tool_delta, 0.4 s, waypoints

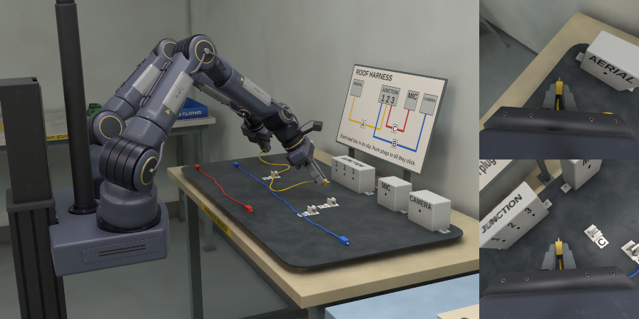R 219 517 1724, 55 83 3, -21 17 -96, 13. L 77 526 2166, 28 79 55, 80 13 -59, 13. Base. Camera 572, -1 25 97, 100 3 0

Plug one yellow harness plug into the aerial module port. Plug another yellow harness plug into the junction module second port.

R505457513526492466487 L502540488482503539487 B500500500
